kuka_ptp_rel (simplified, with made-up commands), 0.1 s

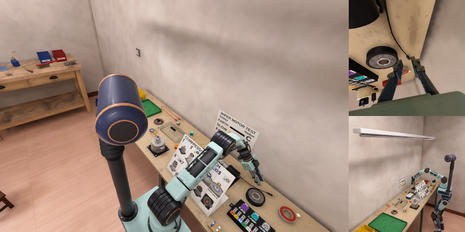R joints -3 63 2 70 -56 51 -56, 703 -134 80, 20 -62 -76, 98 17 12, 30. Torso joints 394. Base. Camera -166 -258 1048, 52 62 -59, 79 -62 5

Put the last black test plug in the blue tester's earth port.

PTP_REL {A1 0.71, A2 0.34, A3 0.51, A4 -0.42, A5 -0.27, A6 -0.07, A7 -3.40}
